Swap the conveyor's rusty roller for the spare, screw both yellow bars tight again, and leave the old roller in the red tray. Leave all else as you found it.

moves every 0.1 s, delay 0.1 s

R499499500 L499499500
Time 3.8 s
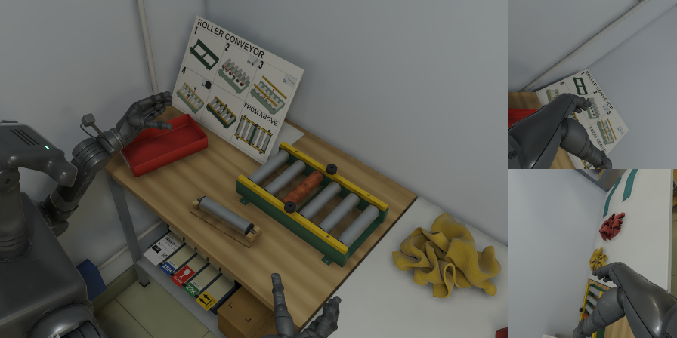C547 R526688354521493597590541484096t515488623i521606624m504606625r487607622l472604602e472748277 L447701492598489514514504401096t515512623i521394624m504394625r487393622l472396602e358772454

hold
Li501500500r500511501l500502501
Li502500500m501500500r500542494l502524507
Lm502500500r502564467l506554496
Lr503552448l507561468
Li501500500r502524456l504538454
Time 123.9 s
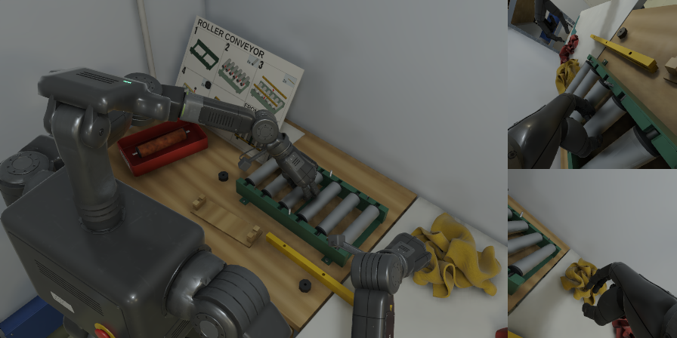C547 R582720389525596515564472572026t515526624i523567626m506567626r490540566l479539559e543716294 L536744461519596521427500569029t516474624i524431625m506430625r490458556l478458551e437674469

hold
L499500500t501483495i499509498m500509497
Lt499500500i500501500m500501500
L499500500499499500500t500501500i500499500m500499500
Lt500501500i500498500m500498500
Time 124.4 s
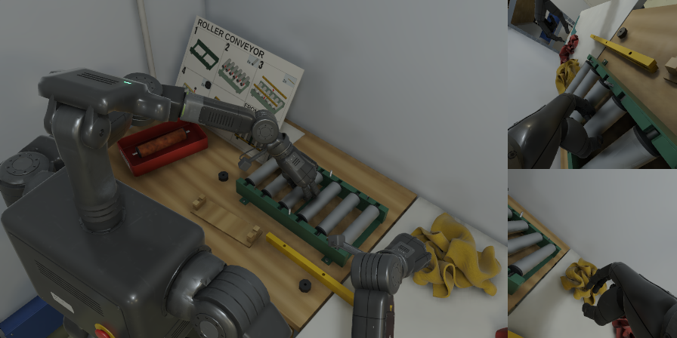C547 R582720388525596515564472572026t515526624i523567626m506567626r490540566l479539559e543716294 L536744461519596521427500569031t515476624i524430626m506430625r490458556l478458551e437674469

Lt500501500i500498500m500498500
L499499500t500502500i500497500m500497500
L499496500t500506500i500495500m500494500r500500503l500501503
L499491499501501500500t500504500i500497500m500493500r500501504
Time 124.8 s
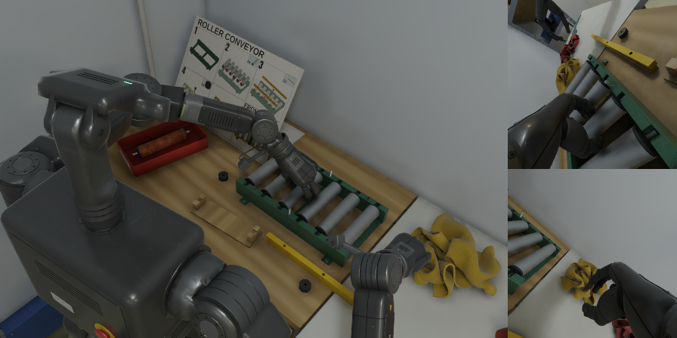C547 R582720389525596515564472572026t515526624i523567626m506567626r490540566l479539559e543716294 L536744461519596520427500568036t515478624i524427626m506428625r490458556l478459551e437675469

L500482499i500499500m500493500r500503505l501502506
L499474499t500495500i500504500m500501501r500502508l501502507
L499469499499498500500t500494500i500506500m500504500l501501505e497478502
L498468497499496500500i500506500m500505500
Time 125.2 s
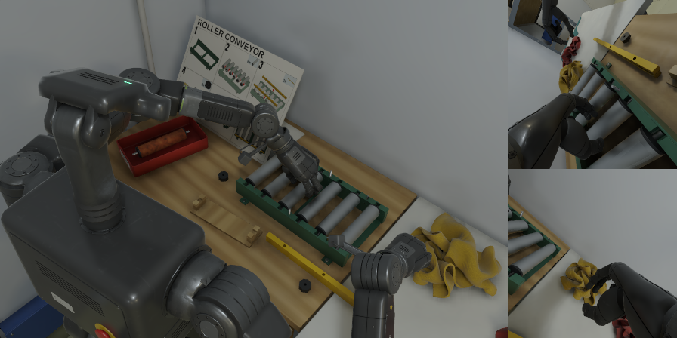C547 R582720388525596515564472572026t515526624i523567626m506567626r490540566l479539559e543716294 L536737460519596521427500569039t515479624i524427626m506424626r490461564l479461558e436671470

L497473493498492500500t500497500m500505500
L496479490497488499500m500505500
L495487486496483499500t500497499i499503499m500502499
Rt500499500i500501500m500501500 L494491484496480500500t501487497i499507498m500505498r500499498l500500498
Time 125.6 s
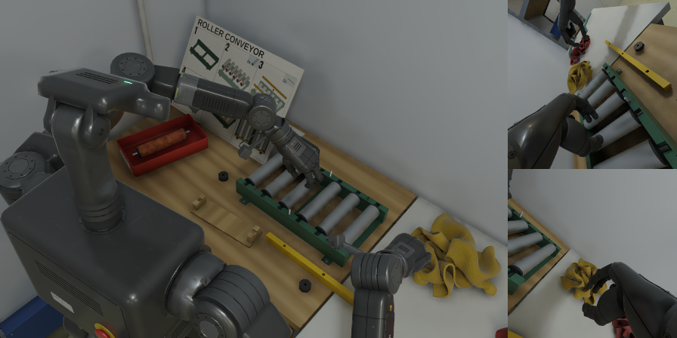C547 R582720388525596515564472572026t515526624i523567626m506567626r490540566l479539559e543716294 L535728458517596520420502559030t515475624i524431625m506430625r490460566l479461559e434662471

R498500499 L493494482496479500500t499500500i499500500m500501500r500499500l500500501e506461491
R497501498499500501500 L494494481496479500500t499503501i500498501l500500501e507468491
R494503497498500502500 L494494481495478500500r500500501l500500501e504483495
R492503496498500503500e499498499 L494494481495478500500e501498499
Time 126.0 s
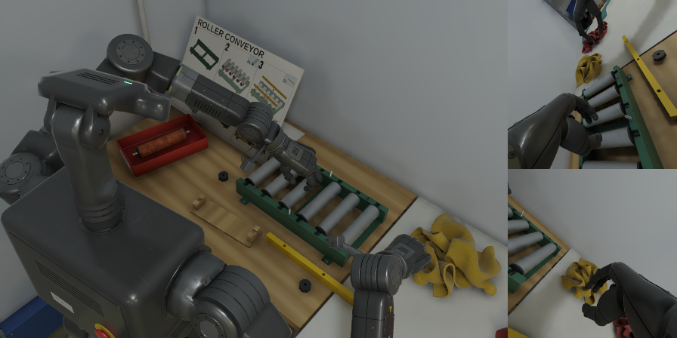C547 R582721388524596514564473572028t515526624i523568626m506568626r490540566l479539559e543716294 L533726451512597519407504536026t515473624i523433625m506432625r490459566l479461560e435649468

R491505495498500504500e497501497 L494494483495477500500e500504501
R490506494498500505500e496501497 L494494483495478500500
R490506494497500505500 L495493483496478499500
R491505494497500504500 L494495482496478499500
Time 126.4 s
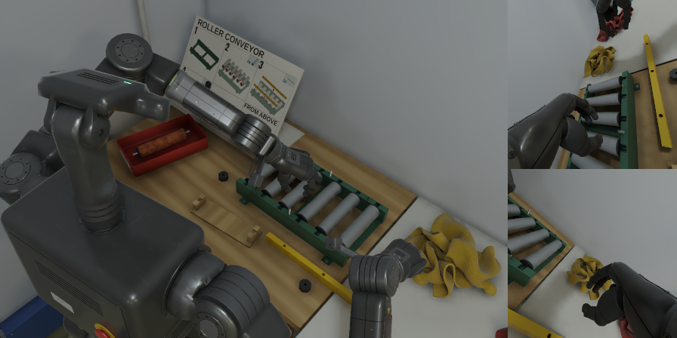C547 R578723386519598512565479573028t515525624i523568626m506568626r490540566l479539559e542716293 L531724444507599516400506508028t515475624i523432626m506431625r490459566l479461560e436648468

R491506494497500504500 L494499481496478499500
R491506495497500504500 L493503480495478500500
R491506494497500505500 L493506479495478500500
R491506494497500505500 L493507479495478500500e518505490
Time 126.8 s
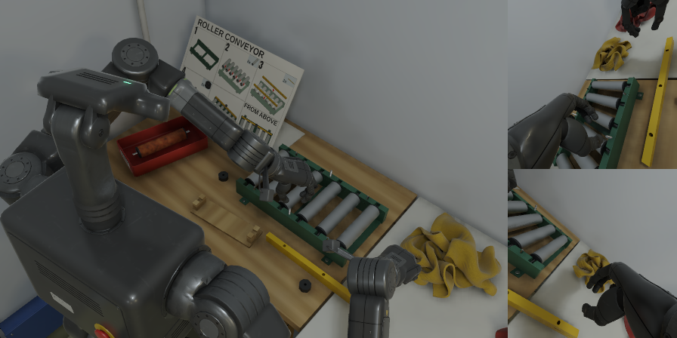C547 R575726383513599508566485573028t515525624i523568626m506568626r490540566l479539559e541716292 L529724437504599512402506479028t515475624i523432626m506431625r490459566l479461560e439650467

R491506494497500505500 L493509479496478500500
R490507495497500504500 L492509479496478500500
R490507495497500504500 L492510478496479500500
R490506495498500505500 L492509479495479500500e518526490
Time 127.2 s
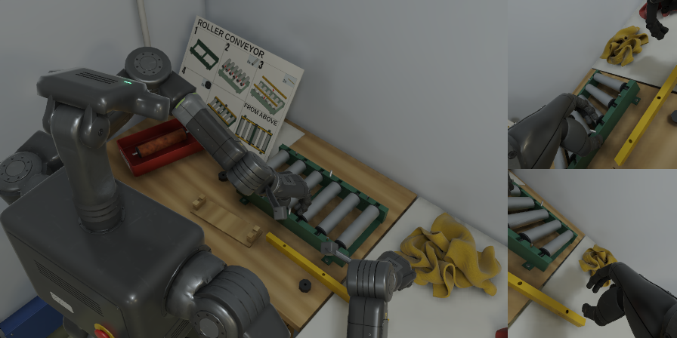C547 R572729381507600504567492574028t515525624i523568626m506568626r490540566l479539559e540716291 L526728428501600507413504452028t515475624i523432626m506431625r490459566l479461560e446653463

R491507495498500505500 L493510480496480500500e516535492
R492510495498500504500 L493513482496481500500e514541492
R494513497498500503500 L495515486497485500500e511538491
R496514498 L496516490498489500500e507536492
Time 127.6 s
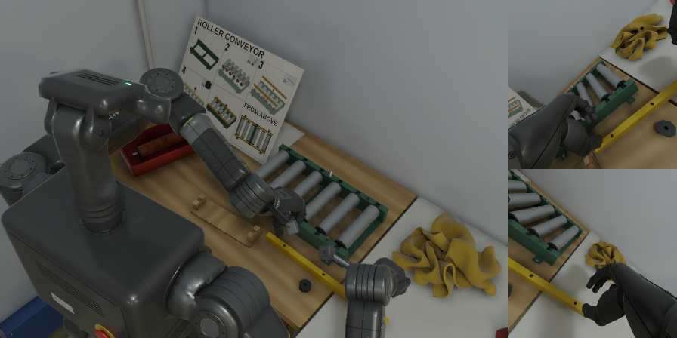C547 R569733379501600501567498574028t515525624i523568626m506568626r490540566l479539559e539717290 L524732421500600502428501431028t515475624i523432626m506431625r490459566l479461560e452664460

R497513499499500501500 L497514495e502528495
R498511500 L498511499e500521497
L500506501500500500500
R499502501
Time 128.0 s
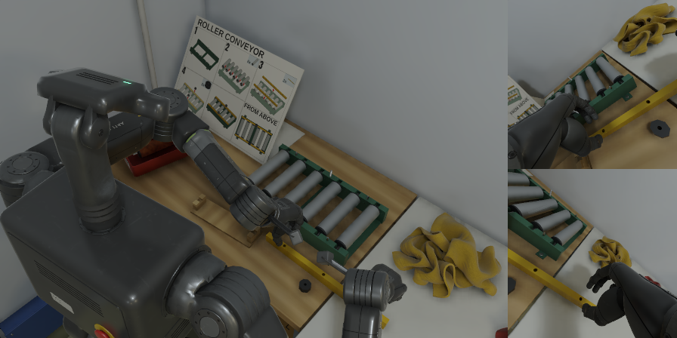C547 R568737378500600500567500574028t515525624i523568626m506568626r490540566l479539559e536718289 L523737418500600501433501426028t515475624i523432626m506431625r490459566l479461560e453676458

hold
R499499500 L499499500
hold
R499500501t500501500i500499500m500499500 L499500500t500499500m500501500
R499503501 L499503501e499508500
R499508501 L499508501e497517499
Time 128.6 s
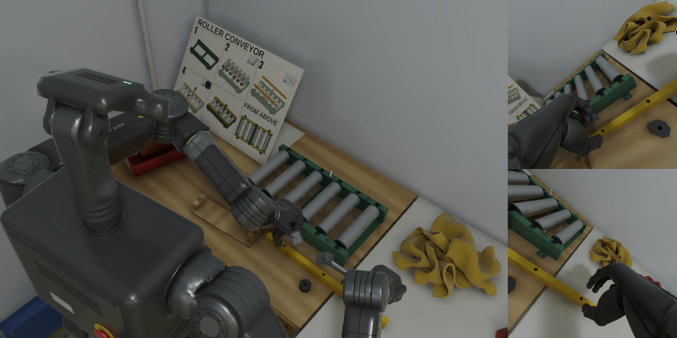C547 R568738378500600500567500574028t515526624i523568626m506568626r490540566l479539559e535718289 L523738418500600501433500426028t515475625i523432626m506432625r490459566l479461560e453677458

R499513501 L499514501499500500500e495526498
R499516502 L499517501e494530497
R499518501 L499518501e493531496
R499515501t500504500i500494500m500494500 L499515501t500495500i500505500m500505500e494527495
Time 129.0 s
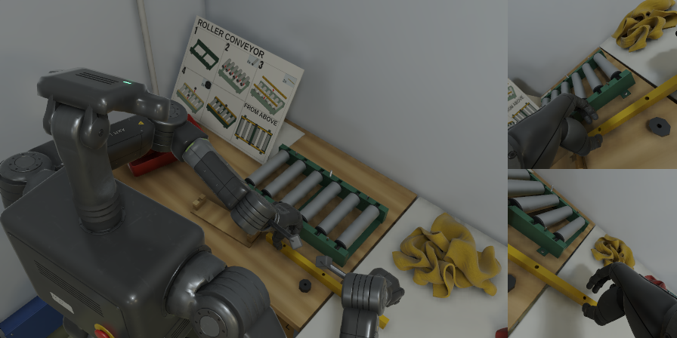C547 R568742378500600500567500574026t515526624i523567626m506567626r490540566l479539559e533719288 L523742419500600500433500426026t515474625i523432626m506432625r490459566l479461560e451685457

R500510500 L499511500e496520495
R500505501t500504500i500494500m500494500 L499506500t500495500i500506500m500505500e498513497
Rt500504500i500494500m500494500 Lt500495500i500506500m500505500e499506498
Rt500504500i500494500m500494500 Lt500495500i500506500m500505500
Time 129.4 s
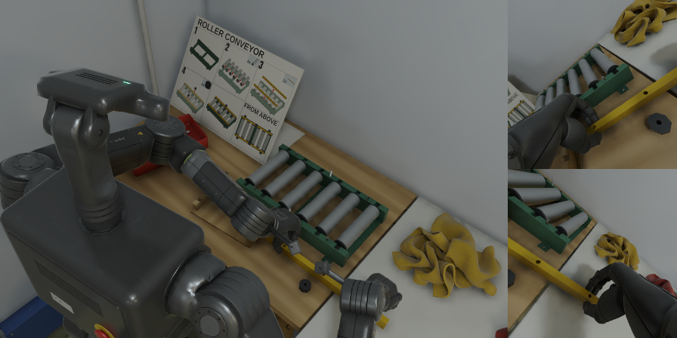C547 R568747378500600500567500574017t515530624i523562626m506561626r490540566l479539559e531721288 L523747419500600500433500426017t515469625i523437626m506437625r490459566l479461560e449693456

Rt500504500 Lt500495500i500505500m500505500
Rt501504499i500497499m500497499 Lt501496499i500503499m500501499
Rt502515495i499494497m500494496r500500498l500500498 Lt502486495i499507497m500505497r500500498l500500498
Rt503524491i498490495m499490494r500500497l501500497 Lt503477490i498511495m500509495r500500497l501500497
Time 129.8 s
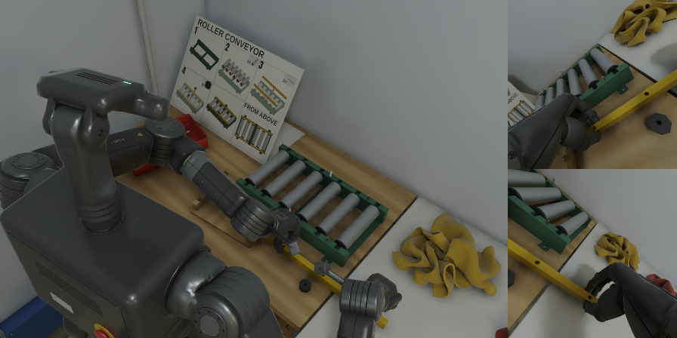C547 R568747378500600500567500574010t515532624i524557626m506557626r490540566l479539559e531721288 L523747419500600500433500426010t515466625i524441626m506441625r490459566l479461559e449694456

Rt503525490i498488495m499489494 Lt503475489i498513495m499511495
Rt502525490i497487495m499487494r500500497l501501497 Lt503475490i497514495m499512495r500500497l501499497
Rr500500497 Lr500500497
Rt503524491l500500498 Ll500500498
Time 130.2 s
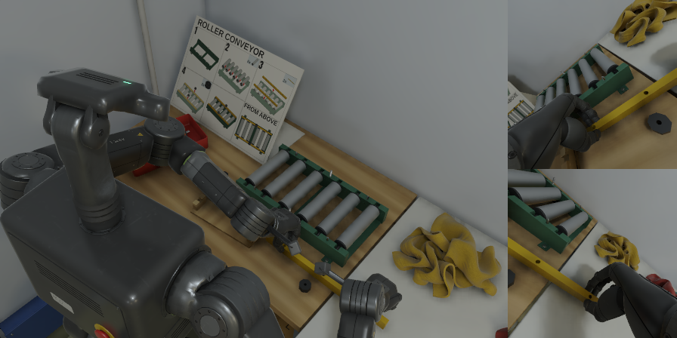C547 R568747378500600500567500574009t515534624i524557625m506557625r490540562l479540556e531721288 L523747419500600500433500426008t515465624i524442626m506441625r491459563l479460556e449694456

R499499501r500500497l500500498 Lr499500497l500500498
L500500501
Rt503524490r500501497l500501498 Lr500500497l500499498
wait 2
R499494501r500501499l500501499 L499495500r500499498l500499498
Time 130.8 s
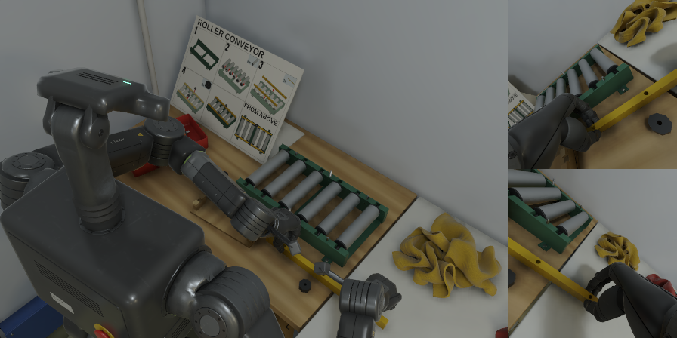C547 R568747378500600500567500574008t515534624i523557625m506557625r490541558l478541552e531721288 L523747419500600500433500426008t515465624i523442626m506441625r490460558l479460553e449694456

R499489501 L499489500e500502499
R500478501 L499478501
R499469502r500501499 L499470501t503476490r499499499
R499462506 L499463506
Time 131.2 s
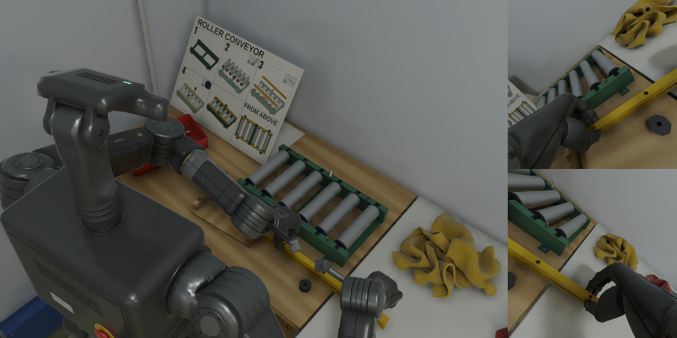C547 R568744379500600500567500574008t515534624i523557625m506557625r490541557l478542552e532720288 L523744419500600500433500426008t515465624i523442626m506441625r490459556l478459551e449694456

R498462512 L499463511
R498469524 L498469524
R497478536 L497478536
R496487548 L496487548e476487522
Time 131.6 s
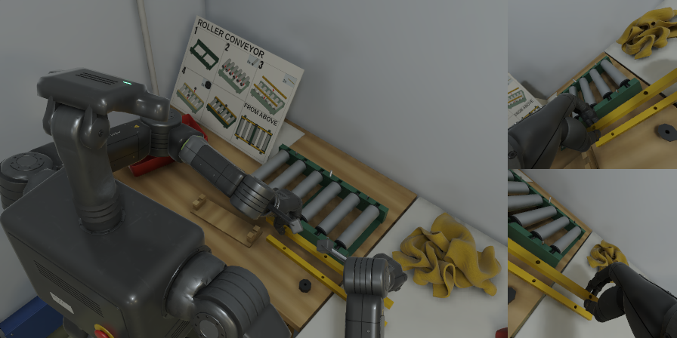C547 R567731382500600500567500574008t515534624i523557625m506557625r490542556l478542551e543716294 L523731422500600500433500426008t515465624i523442626m506441625r490458556l478459551e448688459

R496492555 L496493555e472489522
R496495559 L496495559e470490521
R495495560 L495496560e471493517
R495495560 L495496559e472494515
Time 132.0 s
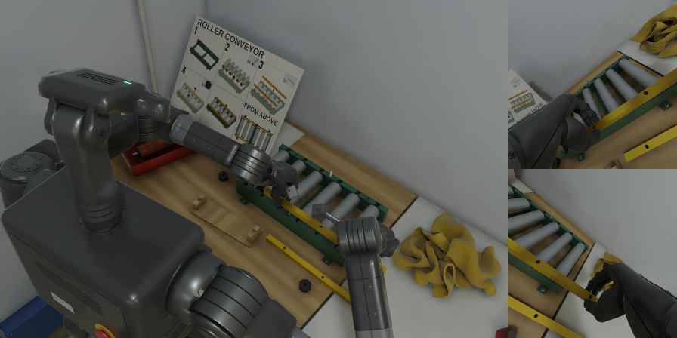C547 R566727402500600500567500574008t515534624i523557625m506557626r490542556l478542551e556715314 L522727442500600500433500426008t515465624i523442626m506441625r490458556l478459551e438684467

R495495559 L495496559e475494512
R498496558 L498496558e481495509
R502497555 L502497556e487495506
R511498553 L511499553e500497501
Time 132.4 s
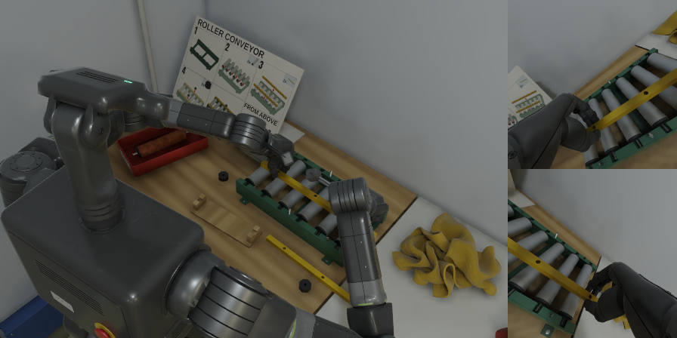C547 R565726424500600499567501574008t515534624i523557625m506557626r490542556l478542551e557718339 L520726464500600499433499426008t515465624i523442626m506441625r490458556l478459551e428681472

R520499549 L520500549e511496497
R528502543 L528502543e522497492
R530505537 L530504537e528498488
R526507528 L526507527
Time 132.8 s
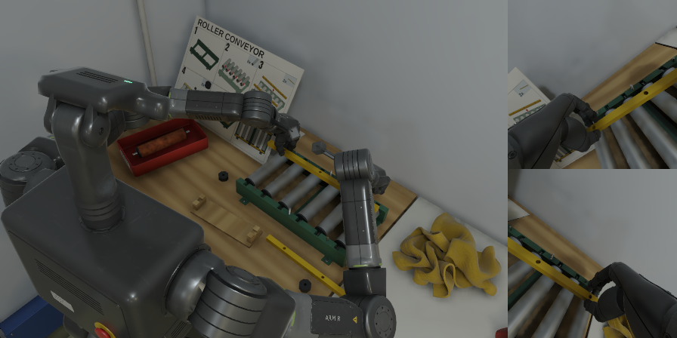C547 R571727444500600499567501574008t515534624i523557625m506557625r490542556l478542551e556715356 L526727484500600499433499426008t515465624i523442626m506441625r490458556l478459551e430680472

R519508519 L518509518
R510508510 L509509509
R503506503 L503506503
R499503500
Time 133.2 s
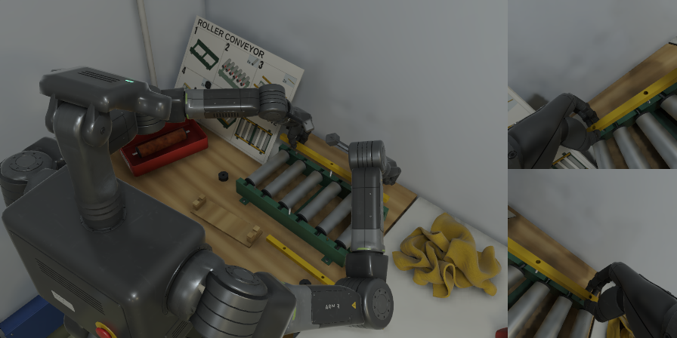C547 R579730453500600500567501574008t515534624i523557625m506557626r490542556l478542551e556713362 L534730493500600499433499426008t515465624i523442626m506441625r490458556l478459551e438681467

L499501499
hold
hold
hold
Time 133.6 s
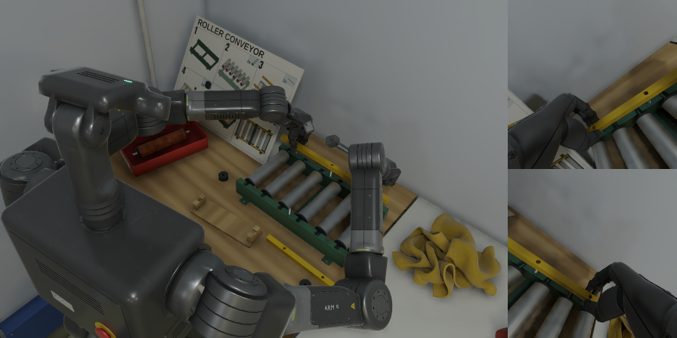C547 R579731453500600500567500574008t515534624i523557625m506557625r490542556l478542551e555714362 L535731493500600500433500426008t515465624i523442626m506441625r490458556l478459551e439681467

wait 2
R498498499 L498498498
hold
Rt502524491i499488496m499487493r499501499l500500499
hold
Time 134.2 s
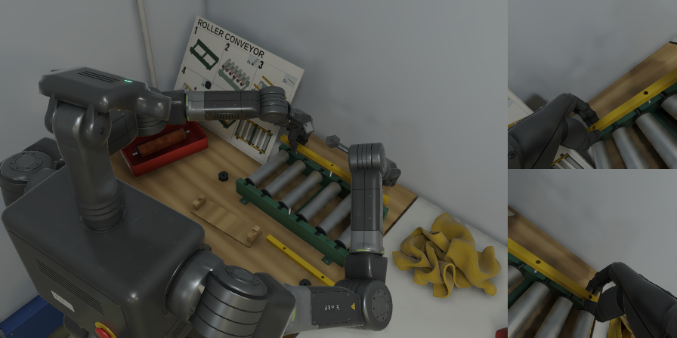C547 R579731452500600500567500574008t515534624i524557626m506557625r490543556l478542551e555714362 L535731493500600500433500426008t515465624i523442626m506441625r490458556l478459551e438681467

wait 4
R499499500
R500500500500499500500 L500500499
R499503500 L500503499
R499505499 L500506499
R498506499 L499506500
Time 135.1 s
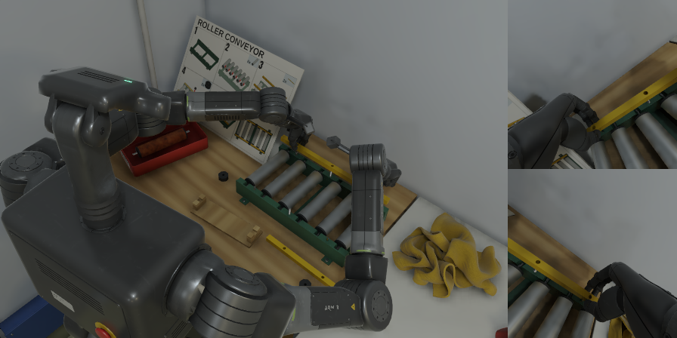C547 R579732453500600500567500574009t515533624i525557626m506557625r490543556l478542551e555714362 L535732493500600500433500426008t515465624i523442626m506441625r490458556l478459551e439682467

R499505500 L499505500
hold
L498500499
hold
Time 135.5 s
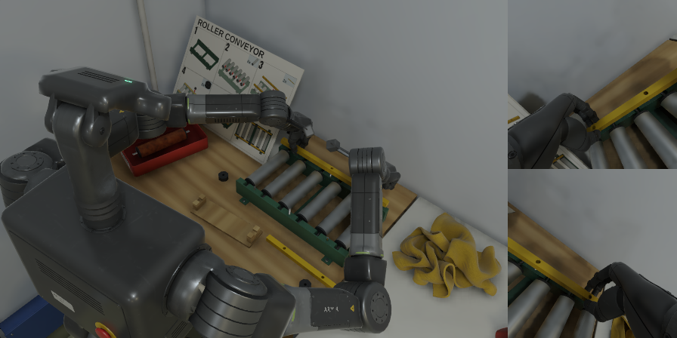C547 R579734453500600500567500574009t515533624i525557626m506557625r490543556l478542551e555715361 L535734493500600500433500426008t515465624i523442626m506441625r490458556l478459551e439683467

hold
hold
R498500500 L499501500
R498503500 L499503500
R498506500t503524490i497488495 L499506500
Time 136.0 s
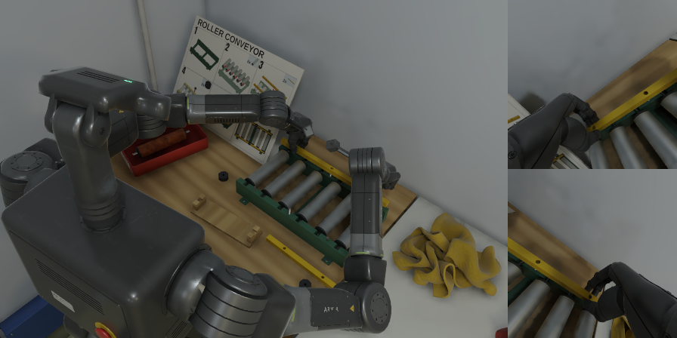C547 R579735453500600500567500574009t515533624i525557626m506557625r490543556l478542551e555715361 L535735493500600500433500426008t515465624i523442626m506441625r490458556l478459551e439683467

R498508499 L499507499
R498507499 L499507499
R498505499 L499506499
R498502500
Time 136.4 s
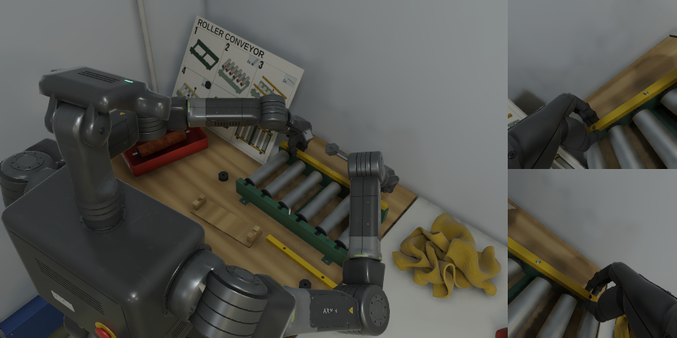C547 R579738452500600500567500574008t515534624i524557626m506557625r490543556l478542551e554716360 L535738493500600500433500426008t515465624i523442626m506441625r490458556l478459551e439685466

hold
R498499500 L498499500
hold
Lt502477491r500499500
Rt501512496i498493498m500494497 Lt501488496i499507497m500506497
Rt499500500i500499500m500499500 L499499500500499500500t501500500i500501500m500501500r500501500
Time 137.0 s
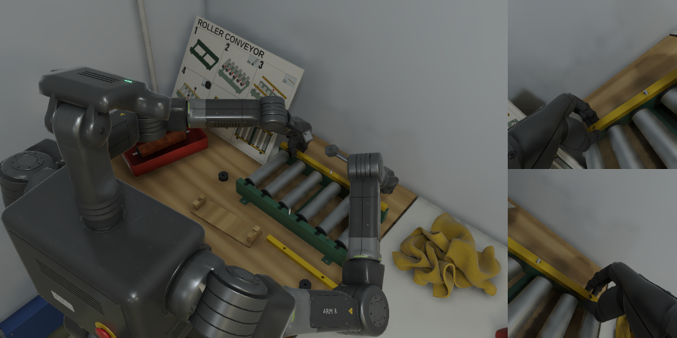C547 R579738452500600500567500574008t515534624i524557626m506557625r490543556l478542551e554716360 L535738493500600500433500426008t515465624i523442626m506441625r490458556l478459551e439685466

Rt500499500i500501500m500501500 Lt500501500i500499500m500499500r500501500
Rt500499500i500502500m500502500 Lt500501500i500498500m500498500
Rt500499500i500502500m500502500 L498499499t500501500i500497500m500497500
Rt500498500i500503500m500503500 Lt500502500i500497500m500497500
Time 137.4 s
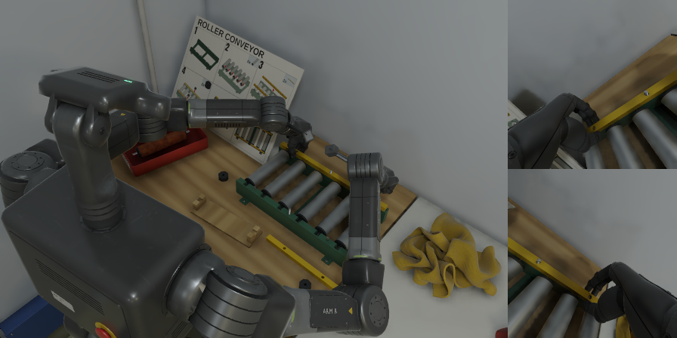C547 R579738452500600500567500574013t515531624i524559626m506559626r490543556l478542551e554716360 L535738493500600500433500425012t514468624i523440626m506440625r490459556l478459551e439685466

R499497500t500495500i500506500m500506500r500500501l500500501 L498497500t500504500i500494500m500495500r500500501l500500501
R499493500t500494500i500508500m500507500r500498504l501499504 L499494500t500505500i500494500m500495500r500501504l500501503
R499487499t501497500i500506499r501497505l501497504 L499487500500501500500m500496500r500501503l501503504
R498479499r500498506l500499504 L498479499r500501506l501502505
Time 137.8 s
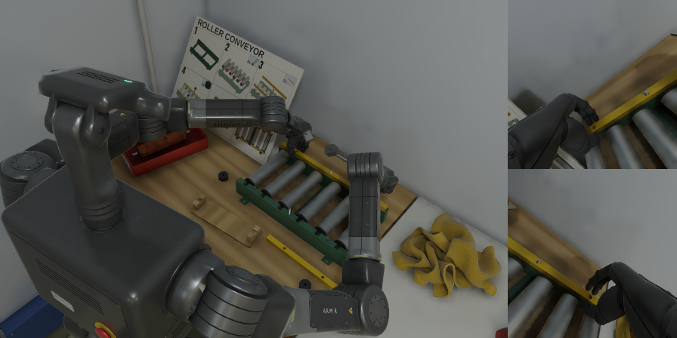C547 R579738453500600500567500574023t514527624i524565626m506565626r490542557l478541552e554716360 L535738493500600500433500425021t514471624i523435626m506435625r490459557l478459552e439685466

R495475495l500500502 L494474496m500499500l500501503e495486506
R490473490r500500502l501500502 L489473489t501501500l500500502
R481477480i499500500r500500502l501500502 L481478480r500500502l500500502
R472484470r500500502 L472485470r500500502
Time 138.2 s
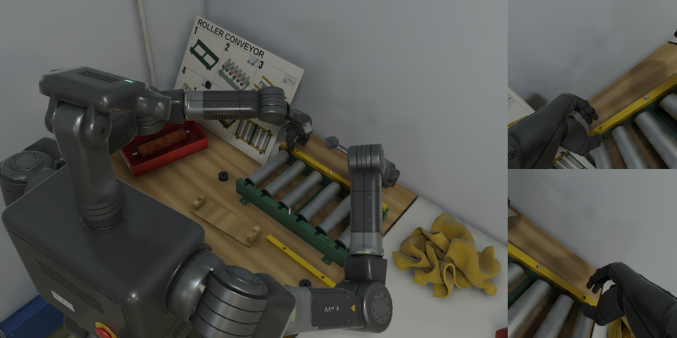C547 R578730451500600500567500574026t515526624i524568625m506567626r490540563l478540556e555714361 L533730491500600500433500426025t515473624i523433626m506433625r490460563l478461557e437680468

R467491461t500499500i500501500m500501499r500500502l500500502 L468491461t500501500i500499500m500499500r500500502l501500502
R469496454r500500502 L469496454t500501500r500500502l501500502e478502509
R477500449 L477500449e489502504
R487504445l501500501 L487503446
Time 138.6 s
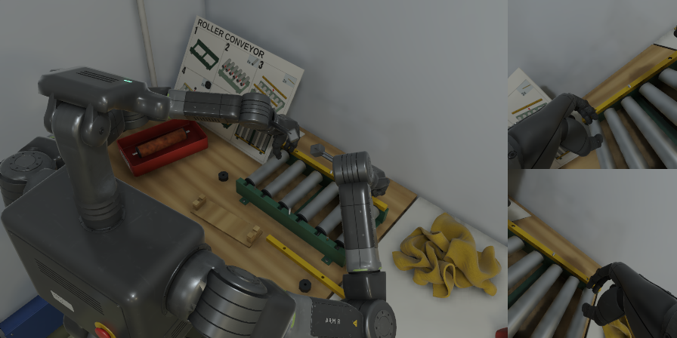C547 R567725438500600501567499574027t515526624i524568625m506568625r490540565l478540558e556717351 L523726478500600500433500426027t515474624i523432626m506432625r490460565l479461559e427681472

R495506441 L496505442
R500507439 L501507439
R503507439499501500500 L502507439
R503507440 L503507439e529507484
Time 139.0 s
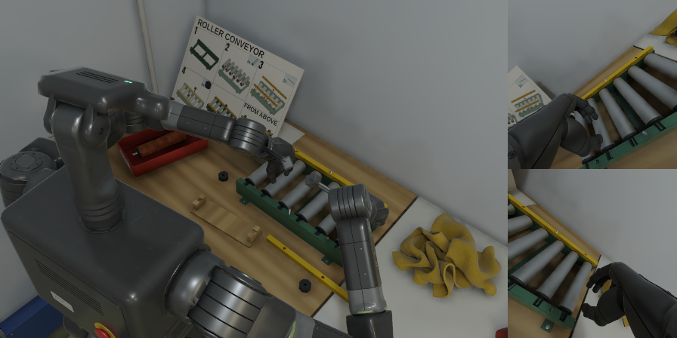C547 R565728416500600501567499574028t515526624i524569625m506568625r490540566l479539559e557718329 L520728456500600500433500426028t515474624i523432626m506432625r490460566l479461560e431683471

R503507440 L503507440e531506482
R502506441e475489433 L503507442
R502508446e465499442 L502509446
R501513455 L502513455
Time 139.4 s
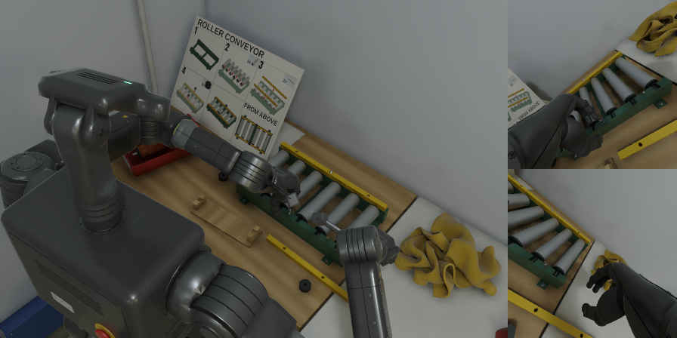C547 R567730393500600500567499574028t515526624i524569625m506568625r490540566l479539559e552713302 L522731434500600500433500426028t515474624i523432626m506432625r490460566l479461560e442686464

R501519466 L501518467
R501522479 L500522480
R500520490 L500520492
R500516498 L500516498
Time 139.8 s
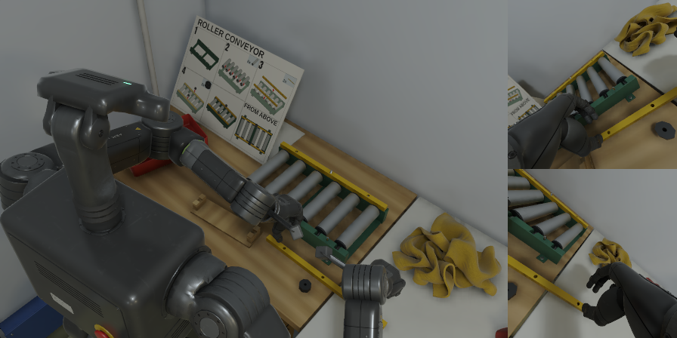C547 R567737379500600500567500574028t515526624i524569625m506568625r490540566l479539559e538715288 L523737419500600500433500426028t515474624i523432626m506432625r490460566l479461560e449691457

R500509501 L500509501
R500504501
hold
hold
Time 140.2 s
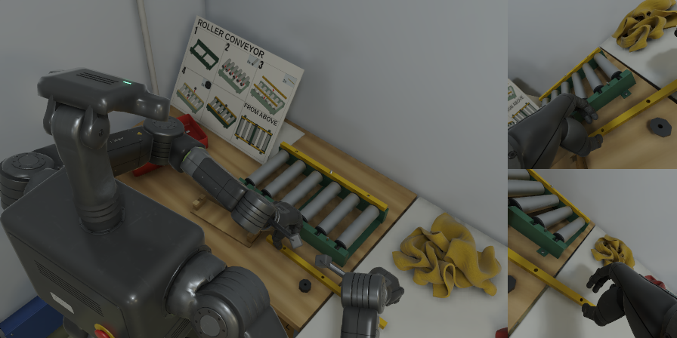C547 R568741379500600500567500574028t515526624i524569625m506568625r490540566l479539559e536716287 L523742419500600500433500426028t515474624i523432626m506432625r490460566l479461560e449693456

hold
hold
R499499501
R500499502 L500500502
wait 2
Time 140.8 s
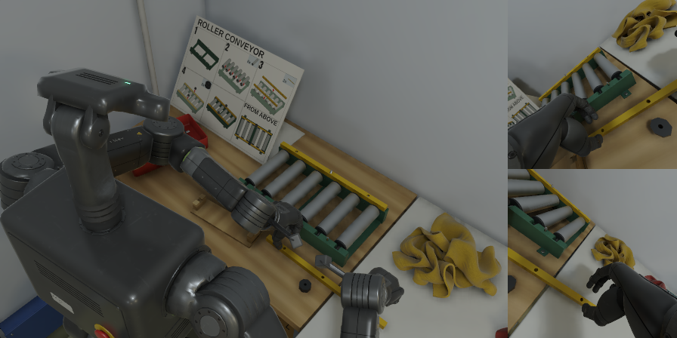C547 R568742379500600500567500574028t515526624i524569625m506568625r490540566l479539559e536717287 L523742419500600500433500426028t515474624i523432626m506432625r490460566l479461560e449693456

R499499501
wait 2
R499502500t500502500 L499502501t500499500i500501500m500501500
R499505500t501509498i499496499m500496499r500500499l500500499 L499505501500501499500
R499511500t500502500i499500500m500499500r500500501l500500501 L499510500e497511497
